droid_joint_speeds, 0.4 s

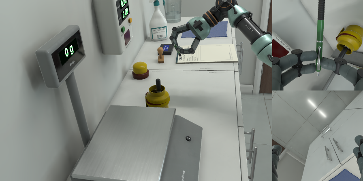R joints 57 0 58 0 -116 -90, 657 -237 203, 0 0 -100, 0 100 0, 126, tips 0 -75 146, 12 74 147, -12 74 147. L joints 25 15 95 -33 -89 4, 609 491 213, 38 74 -56, -83 -1 -56, 5, tips 0 13 129, 12 -9 130, -12 -9 130. Torso joints 808. Camera -214 1089 653, 77 -38 -52, -51 -85 -12

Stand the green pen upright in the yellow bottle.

[0.00, 0.00, 0.00, 0.00, 0.00, 0.00, 0.00, 0.000, 0.000, 0.000, 0.000, 0.000, 0.000, 0.000, 0.000, 0.000, -0.23, 0.36, 0.02, -0.08, 0.47, -0.67, 1.00, 0.000, 0.000, 0.000, 0.000, 0.000, 0.000, 0.000, 0.000, 0.000, 0.000]
